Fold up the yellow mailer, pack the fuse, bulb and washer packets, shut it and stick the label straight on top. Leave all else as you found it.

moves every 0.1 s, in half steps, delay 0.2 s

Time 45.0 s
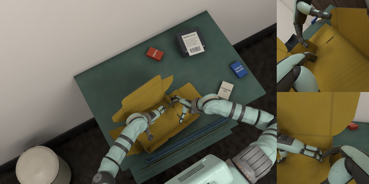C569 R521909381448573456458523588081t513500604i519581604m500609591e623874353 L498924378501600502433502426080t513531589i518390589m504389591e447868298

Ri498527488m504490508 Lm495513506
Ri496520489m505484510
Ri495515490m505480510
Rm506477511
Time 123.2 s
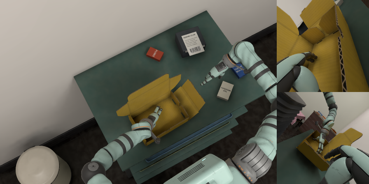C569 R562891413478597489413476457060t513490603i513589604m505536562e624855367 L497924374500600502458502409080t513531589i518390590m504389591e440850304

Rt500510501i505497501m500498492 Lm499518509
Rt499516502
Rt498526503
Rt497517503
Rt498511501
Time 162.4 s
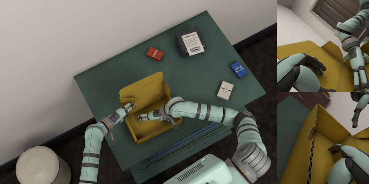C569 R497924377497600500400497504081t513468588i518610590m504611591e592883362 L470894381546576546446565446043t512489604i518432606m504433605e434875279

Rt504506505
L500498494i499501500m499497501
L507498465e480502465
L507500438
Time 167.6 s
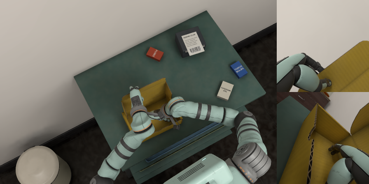C569 R497924377497600501400497505081t513469589i518610590m503609592e592883362 L482860386495575565534563430000t513467604i518456605m504458604e445872292

L512518474533500516500
L508522482533500516500
Rm500495504 L504526489533500516500e491514471
L502528496532500515500t503472484i498521488m500512492e492510478
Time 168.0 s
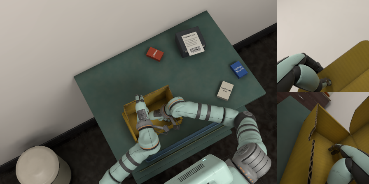C569 R497924377497600501400497505081t513469589i518610590m503609591e592882362 L485861381488558580527580446000t514466603i517456605m504457605e444879284

Rm500496503 L498532501527500513500
L495536507516502510500t502475486i498523487m500514490
L495538512t502477488i497525487m501516490
Rm501496503 L495534512500500500500
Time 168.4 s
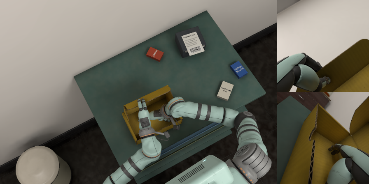C569 R497924377497600501400497505081t512469589i518610590m503610591e592882362 L485865379483537591517592465000t514462602i518453606m504454606e443880281

Rt504507506 Lt502478488i497525486m501519489
Rm501497503 Lt503474486i498523488
Rm501497503
Lt503476487i498519489m501515491
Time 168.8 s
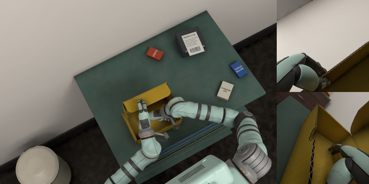C569 R497924377497600501400497505081t512469589i518610590m503610591e592882362 L485869380483535592516593468000t513466603i518456605m503454606e443881280

L498512504493500498500t501488495i500509496m501508496
L501516502490500495500t500501500i501500500m499500500
Rt504507505 L503522503489500494500i500499500m498499500
Rm501498502 L498526507486500493500t500502500m499500500
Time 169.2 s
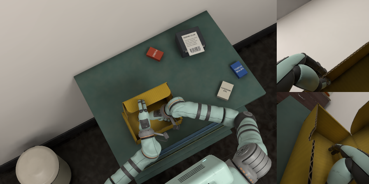C569 R497924377497600501400497505081t512469589i518610590m503610591e592882362 L485870380483537591517592465001t513466604i519454606m504452606e444882280

L495530512483500493500t500502500i499501499m500502499
L493532514483500493500t500503500i499501499m500503498
L492534515486500493500t501509500i499493498m501501496
L492534518486500493500t501511500i499491498m502503495e500496506
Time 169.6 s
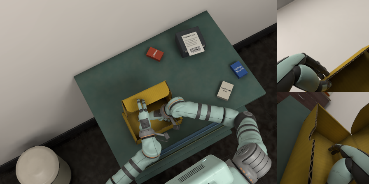C569 R497924377497600501400497505081t513469589i518610590m503610591e592882362 L485874381485546588520588458016t512472604i518448607m502439609e445882280

Rm501498503 L489534520t501511499i499491497m502507494e498494510
L486528523t500504500i500496500m501507496
Rm501499503 L489520518i500500501m500507497
Lt500498500
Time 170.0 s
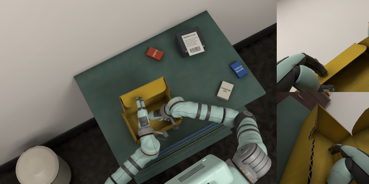C569 R497924377497600500400497505081t513469589i518610590m504611591e592883362 L483881385486551585522585453030t513482604i517440604m504439603e445882281

Rt504507506 L508488485490494498500t500498500m500505499
Rm500495503 L521468458477486498500m500504500
Rt503507507 L522464443469494495500m500502501e514516488
L515472442468508491500m500501502e490504482
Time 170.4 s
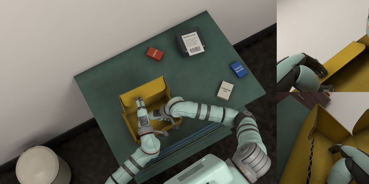C569 R497924377498600500400498505081t514469588i518610590m504613590e592883362 L485878381482557580525581448025t513481604i517441605m504444602e447884281

R498518507m499493504 L510476441471516488500m500500502e479498479
R490518519 L506476439473518487500m500499502e476498478
R489508520m498493504 L488474447472516490500
R496494511m497493504 L465470459469512492500m500498500
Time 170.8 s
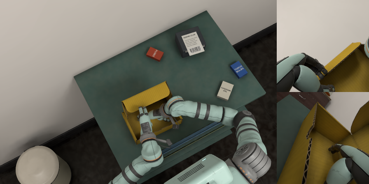C569 R496924380498600500400498505081t518468589i518610590m505612590e590882363 L488872366496576565525563427025t513480604i517441605m504443605e444884276

R507462502 L439466476470506497500m500498500
R519424494t497506504 L420462487476500500500e452458500
R532406488500502503500t496498498m500503498 L411460492477496501500e448448501
R545410487500504500500t497495495m501504497 L408462495477496501500e450446501
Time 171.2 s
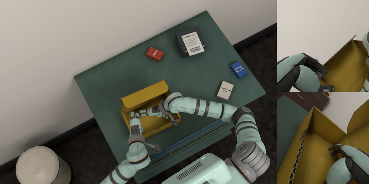C569 R498913380498600500400498506081t516475595i518610590m503606594e592878366 L473866361500588548523547415026t513480604i517441605m504441605e435878275

R564430492499510498500t498494495m501504497 L408464498477496501500e453444498
R584452499497516500500t499496496 L406466499477494501500
R596464504498520501500e591468482 L436474500484496503500
R600470505499522498500e592466475 L477488498
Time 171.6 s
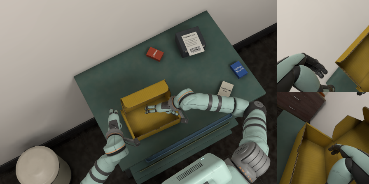C569 R513899379497600500401497515081t513469590i518610590m503610591e606870368 L453859361497595532526532409026t513480604i517441605m504441605e424866274

R598476515499518498500
R594482529499514498500 L502498496500500500500
R591488540499514498500
R588492546499512498500e562456465
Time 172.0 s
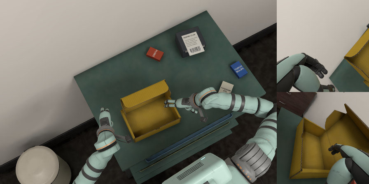C569 R532895383497600500404497527081t513469589i518610590m504610591e627861361 L452858361497595531525531408026t513480604i517441605m504441605e423864274

R561494534502508499500
R525498513
hold
L499498498
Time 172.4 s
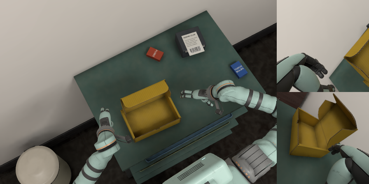C569 R545894390497600500406498533081t513469589i518610590m504610591e636854356 L452858361497595531525531408026t513480604i517441605m504441605e423864274

hold
hold
hold
R503498497 L500498494
R503498497
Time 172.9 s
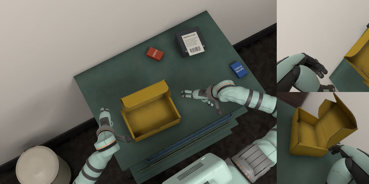C569 R545894390498600500406498533081t513469589i518610590m504610591e636854356 L451858361497595531525531408026t513480604i517441605m504441605e423864274

L499498496
hold
hold
R500494497e500490506 L500494497
R500480497e505450514 L500480497e495476497
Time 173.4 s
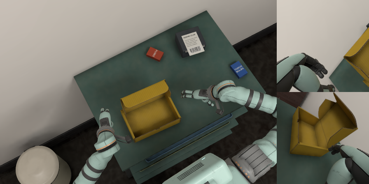C569 R545895390498600500406498533081t513469589i518610590m504610591e636854356 L451858360497595531525531408026t513480604i517441605m504441605e423864274

R499464496e504414517 L500464494e491448489
R500452494e503402516 L500450494e494436487
R502448496e501408513 L500448494e496436490
R502454499e496422511 L500454497e498442489
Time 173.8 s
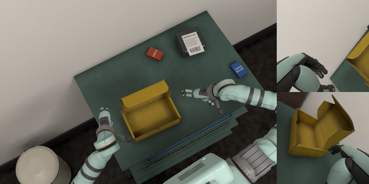C569 R545888390498600500406498533081t513469589i518610590m504610591e637837359 L452851360497595531525531408026t513480604i517441605m504441605e421854273

R500464500e495438507 L499466498e501450486
R499480498e494456505 L498484501e501464486
R499494498e494478505 Le499484493
hold
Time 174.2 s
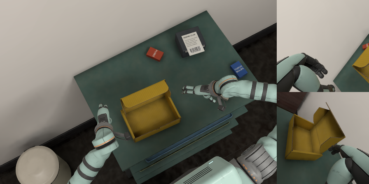C569 R545880390498600500406498533081t513469589i518610590m504610591e637823360 L452844360497595531525531408026t513480604i517441605m504441605e421843270

hold
hold
hold
B501496504
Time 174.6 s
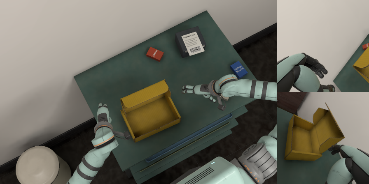C569 R545881390498600500406498533081t513469589i518610590m504610591e636822361 L451844361497595531525531408026t513480604i517441605m504441605e421843270

B503484517
B507469533
L509498508 B510458544
B510456546
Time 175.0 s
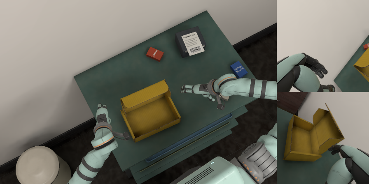C569 R543880392498600501405498530081t513469589i518610590m504610591e636822371 L450844359496595532529531410026t513480604i517441605m504441605e426843269

B508461540
R498494494500500500500 B506473528
R493490485
hold
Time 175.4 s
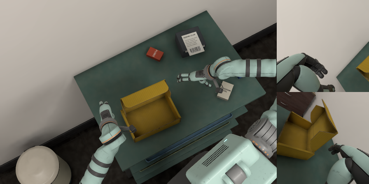C569 R541881409497600499402498517081t513469589i518610590m504610591e634822394 L454844364491595529540530413026t513480604i517441605m504441605e438843268

hold
R500496494
hold
hold
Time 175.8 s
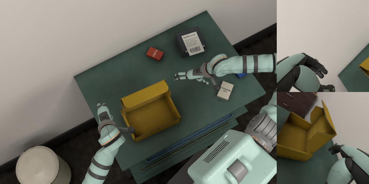C569 R538880406498600500401498516081t513469589i518610590m504610591e634822394 L450844360492595531541531414026t513480604i517441605m504441605e437843267

hold
hold
hold
hold
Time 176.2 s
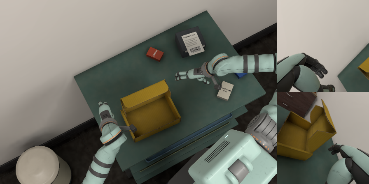C569 R540881408498600499401498517081t513469589i518610590m504610591e634822394 L452844363491595530541531414026t513480604i517441605m504441605e438843268

R489502515497516505500t500503503i500497503m500497503
R479508534494530511500t500508507i500491507m500492507
R475508538495534512500t500511509i500488509m500489509
R472508538495536512500t500510507i500487509m500488509
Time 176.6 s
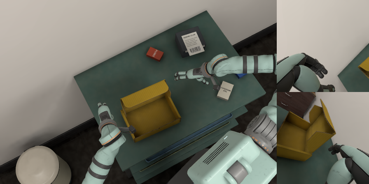C569 R537881410495600498403496525081t513470590i518608591m504609592e633825394 L452844362492595530541531414026t513480604i517441605m504441605e437843268

R472506535495536512500i500488508m500488508
R472506535495534512500t500504503i500488507m500487506
R472506535495534512500t500504502i500486504m500487503
R472508535495536512500t500505502i500488502m500488501
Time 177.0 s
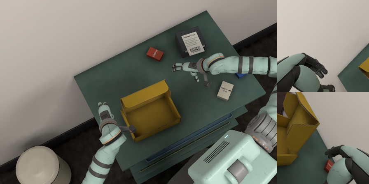C569 R530884420484599495416488552081t513482599i518592603m504593604e629835394 L452844362491595530541531414026t513480604i517441605m504441605e437843268

R472508535495536512500t500507503m500494500
R473508536495536512500t500507503i500498500m500496500
R472508535495536512500t500510503
R472508535496536511500t500510502
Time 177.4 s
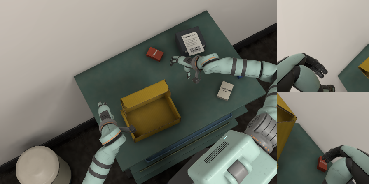C569 R524887428473596496434485574080t513488602i518580605m504582605e623846393 L452844362491595530541531414026t513480604i517441605m504441605e437843268

R472508535495536510500t500505501i500494501m500497500
R474508534494534511500t500502500i500500501m500500501
R472508535495534512500t500501500i500501500
R472508535495536512500m500501500
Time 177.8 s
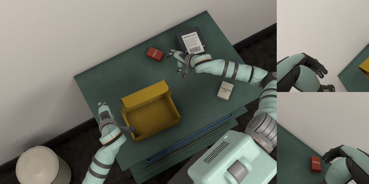C569 R517889437465594499457485589069t513497604i518578606m504579605e613855391 L452844362491595530541531414026t513480604i517441605m504441605e437843268

R472508535495536512500
R472508535496536511500
R472508535496536511500
R474508534495536512500
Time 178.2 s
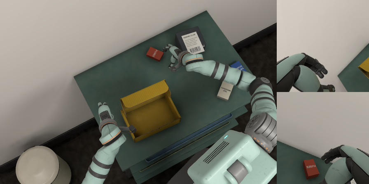C569 R511892446457590506484486598070t513497604i518580605m504580605e602863389 L452844362491595530541531414026t513480604i517441605m504441605e437843268

R474508534495536512500
R472508535496536511500
R474508534496536511500
R477510531494534511500
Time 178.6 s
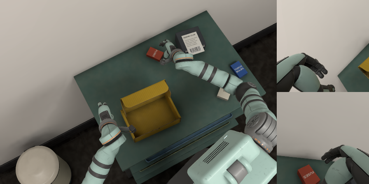C569 R506894453452587513509490599070t513497604i518580605m504580605e588866387 L452844362491595530541531414026t513480604i517441605m504441605e437843268

R478520530494534511500
R481534524496532511500
R488558513497526508500
R495570504497518505500
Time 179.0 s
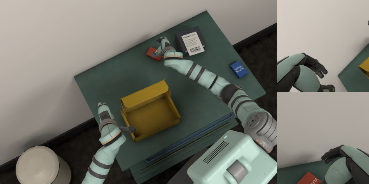C569 R500900461449583523537498593070t513498604i518580605m504580605e574865385 L452844362491595530541531414026t513480604i517441605m504441605e437843268

R500544500500510503500
hold
hold
hold
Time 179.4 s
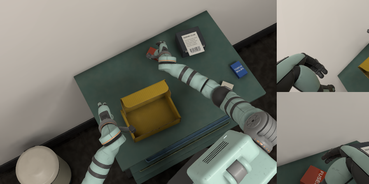C569 R499910462449582526545500589070t513497604i518580605m504580605e569865383 L452844362492595530541531414026t513480604i517441605m504441605e437843268

hold
hold
R500496500
hold
hold
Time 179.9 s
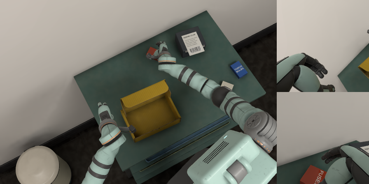C569 R499910462449582526545500589070t513497604i518580605m504580605e569865383 L452844362492595530541531414026t513480604i517441605m504441605e437843268

hold
R504514499t500506500i500495500m500495500e497494505
R506530500e493492504
R506534500i500495500m500495500e484492500
R503532497t499505500i500495500m500495500e483492499
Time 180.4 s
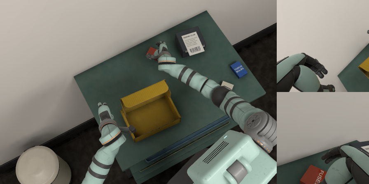C569 R499914463449582526545500589063t513502604i518577605m504577605e568864384 L452844362492595530541531414026t513480604i517441605m504441605e437843268

R502518496t499505500i500495500m500495500
Rt500505500i500495500m500495500
R502496499t500505500i500495500m500495500
Rt500505500i500495500m500495500
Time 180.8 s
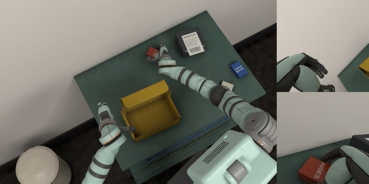C569 R499919463449582526545500589053t512506604i518572605m504572605e566864383 L452844362492595530541531414026t513480604i517441605m504441605e437843268

Rt500505500i500495500m500495500
Rt500499500i500495500m500495500
Rt500503500i500498500m500499500
Rt501511499i500495499m500498499
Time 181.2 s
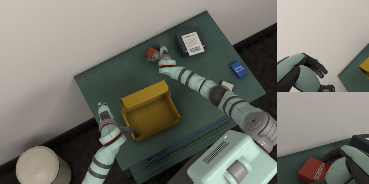C569 R499919463449582526545500589045t513509605i518567605m504567605e566864384 L452844362492595530541531414026t513480604i517441605m504441605e437843268

Rt501518498i500492499m500497499
Rt501518498i500491499m500496499
R503492497t501518497i500489498m500494499
R503476497m500493499
R502456499
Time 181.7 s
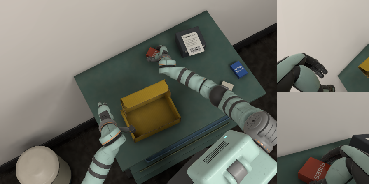C569 R499918463449582526545500589042t513512605i518567605m504567605e566864384 L452844362492595530541531414026t513480604i517441605m504441605e437843268

R500438497
R502430496
R503452497
R502482499
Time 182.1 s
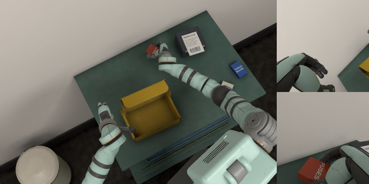C569 R499907462449582526545500589042t513512604i518566605m504567605e570865384 L452844362492595530541531414026t513480604i517441605m504441605e437843268

hold
hold
hold
hold
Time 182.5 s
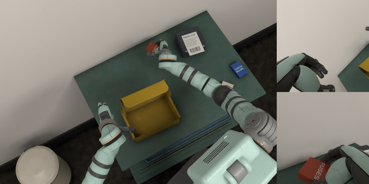C569 R499905463449582526545500589042t513512604i518566605m504567605e570865384 L452844362492595530541531414026t513480604i517441605m504441605e437843268

R512462484500492500500
R526436466500484500500
R545454445501482502500e579530487
R560482426501482502500e592536475
R561494415500482500500e590536464
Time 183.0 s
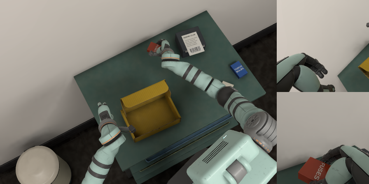C569 R503897458447582523539500592042t513512604i518566605m504567605e581869382 L451844362492595530541531414026t513480604i517441605m504441605e437843268

R556498412497482500500e584530459
R550498408498482501500e578522459
R543498407500482500500e574516457
R537498402500482500500e565512456
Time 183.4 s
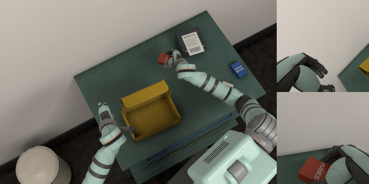C569 R516897439444582515526500597042t513512604i518566605m504567605e601876373 L452844362492595530541531414026t513480604i517441605m504441605e437843268

R531498399500482500500e560510456
R528498398499482498500e556506454
R527498400497482500500e553502454
R525498398498482501500e553500454
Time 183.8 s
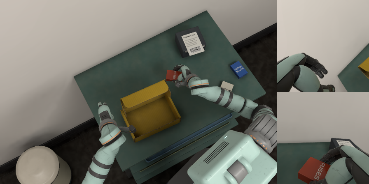C569 R523897417443582508513499599042t513512604i518566605m504567605e614879362 L452844362492595530541531414026t513480604i517441605m504441605e437843268

R521498397500482500500e547498456
R507498398500480500500e531500462
R488498401500478500500e511506470
R459498414497478500500e477516483
